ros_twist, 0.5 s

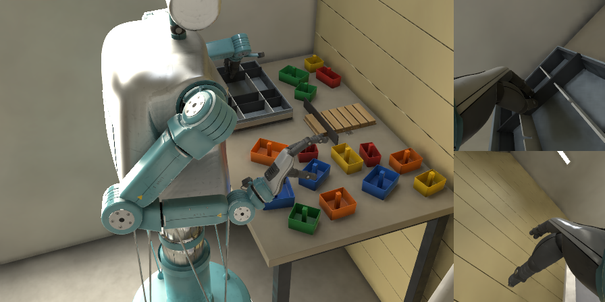R 307 -269 292, 99 0 -10, 10 0 99, 96, tips 15 -12 123, 21 106 124, 4 106 125. L 366 576 53, -8 9 -99, 0 -100 -9, 0, tips 15 -39 124, 21 -53 125, 4 -53 125. Base. Camera -184 -1142 1107, 23 75 -62, 95 -31 -3

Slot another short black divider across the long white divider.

right_twist: {linear: {x: 0.000, y: 0.000, z: 0.000}, angular: {x: 0.00, y: 0.00, z: 0.00}}
right_gripper: {position: 0.096}
right_thumb: {thumb_x: 0.000, thumb_y: 0.000, thumb_z: 0.000}
right_index: {index_x: 0.000, index_y: 0.000, index_z: 0.000}
right_middle: {middle_x: 0.000, middle_y: 0.000, middle_z: 0.000}
left_twist: {linear: {x: 0.000, y: 0.000, z: -0.023}, angular: {x: 0.00, y: 0.00, z: 0.00}}
left_gripper: {position: 0.000}
left_thumb: {thumb_x: 0.000, thumb_y: 0.000, thumb_z: 0.000}
left_index: {index_x: 0.000, index_y: 0.000, index_z: 0.000}
left_middle: {middle_x: 0.000, middle_y: 0.000, middle_z: 0.000}
cmd_vel: {linear: {x: 0.000, y: 0.000}, angular: {z: 0.000}}
